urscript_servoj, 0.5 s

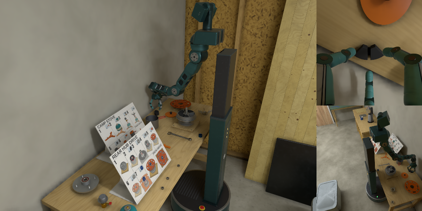R joints 12 25 66 -39 -82 -102, 509 -163 71, 0 0 -100, -4 100 0, 66, tips 0 -41 152, 36 21 152, -36 21 152. Torso joints 813. Base. Camera -433 1546 996, 43 -80 -42, -88 -47 -2
servoj([0.2116, 0.4307, 1.1594, -0.6828, -1.4273, -1.7732])
rq_move(141)
set_thumb([0.000, -0.041, 0.152])
set_index([0.036, 0.021, 0.152])
set_middle([-0.036, 0.021, 0.152])
set_torso([0.813])
set_base([0.000, 0.000, 0.0000])

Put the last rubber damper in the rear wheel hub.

servoj([0.2126, 0.4610, 0.9790, -0.7028, -1.3102, -1.6747])
set_thumb([0.000, -0.042, 0.152])
set_middle([-0.035, 0.021, 0.152])
